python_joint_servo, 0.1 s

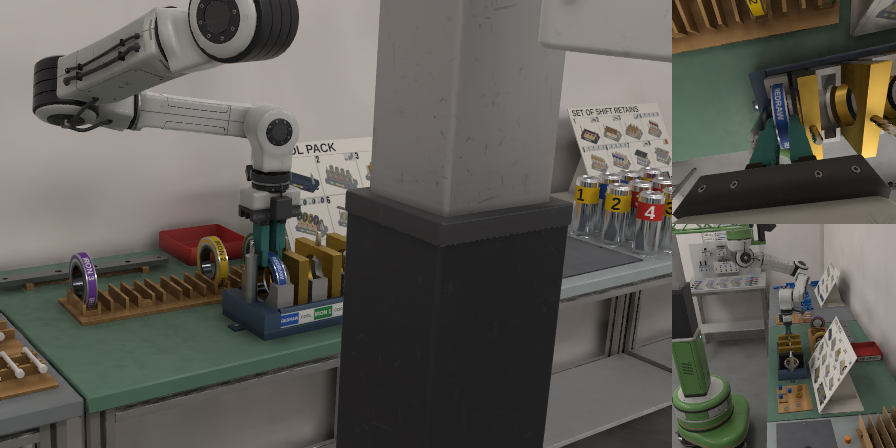R joints -26 71 112 122 -62 -83 78, 560 -191 120, 0 0 -100, 0 -100 0, 18. Torso joints 585. Base. Camera -713 606 584, 78 -57 -26, -58 -81 5
arm.servo_j([-0.448, 1.246, 1.955, 2.135, -1.087, -1.444, 1.362])
arm.gripper.move(0.018)
torso.move(0.585)
base.move(0.000, 0.000, 0.000)

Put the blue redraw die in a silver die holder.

arm.servo_j([-0.449, 1.245, 1.956, 2.132, -1.087, -1.442, 1.365])
arm.gripper.move(0.033)
